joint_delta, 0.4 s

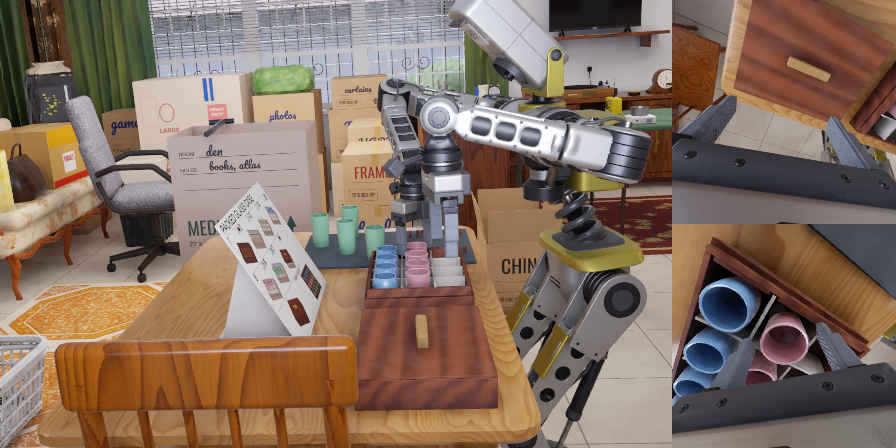R joints 107 24 -119 121 -88 63 -32, 327 -69 848, 0 0 -100, -82 -58 0, 76. L joints 123 82 -107 97 -84 105 -166, 377 460 1011, 0 0 -100, -3 -100 0, 110. Torso joints 362. Base. Camera 643 1634 1354, -7 -97 -25, -99 9 -6

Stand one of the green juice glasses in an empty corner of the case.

R564577521516573543418500 L499499500501500499501500 B500500500
